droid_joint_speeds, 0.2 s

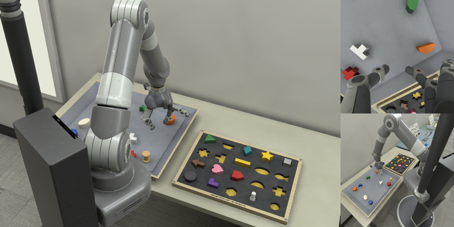R joints -38 41 -5 110 -5 33 33, 493 284 894, 3 -1 -100, 98 -18 4, 42, tips 0 -33 176, 30 118 163, 0 32 179, -30 124 157. Torso joints 839. Base. Camera -369 -734 2042, 52 57 -64, 75 -66 2

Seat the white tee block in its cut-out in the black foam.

[-0.05, -0.08, 0.19, 0.20, -0.18, -0.17, -0.35, 0.67, 0.000, 0.000, 0.000, 0.000, -0.006, 0.006, 0.000, 0.005, -0.004, 0.000, 0.000, 0.000, 0.000, 0.000, 0.000, 0.00]
